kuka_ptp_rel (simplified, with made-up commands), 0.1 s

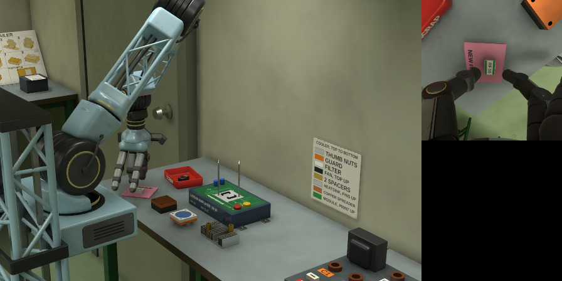R joints -4 45 50 117 -53 43 -129, 487 389 63, 1 0 -100, -80 -59 -1, 38, tips 0 -32 176, 30 124 157, 0 29 178, -30 124 157. Torso joints 547. Camera -611 -1433 896, 58 75 -32, 79 -61 0

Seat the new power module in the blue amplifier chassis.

PTP_REL {A1 -0.56, A2 0.54, A3 -0.53, A4 -0.28, A5 -0.47, A6 -0.27, A7 0.38}
GRIP(38.1)
